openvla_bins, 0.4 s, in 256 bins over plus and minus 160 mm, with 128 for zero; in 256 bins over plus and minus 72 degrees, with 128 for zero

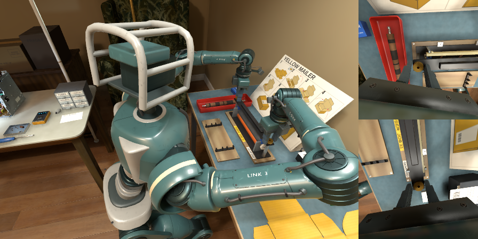R 355 78 743, 7 70 71, 96 -24 14, 32. L 304 -116 971, 3 76 65, -9 65 -75, 32. Base. Camera 679, -3 -75 -66

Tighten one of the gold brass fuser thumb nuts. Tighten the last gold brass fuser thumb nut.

128 129 128 122 65 65 92 128 128 128 126 61 70 93 128 128 128
